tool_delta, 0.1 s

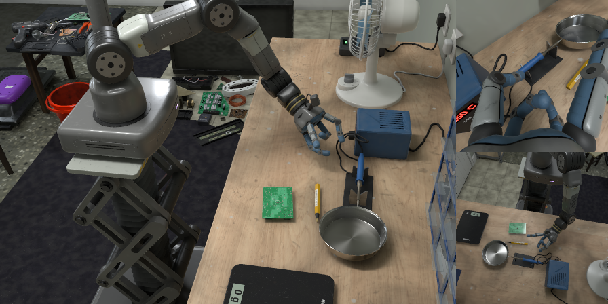R 217 818 1030, 59 49 -64, -67 74 -6, 36, tips 0 -25 123, 100 0 104, 0 25 123, 17 0 79. Camera 902, -4 62 78, 100 7 0

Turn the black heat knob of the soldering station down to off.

R504505481504496482501t500500500i500500500m500500501r500500501
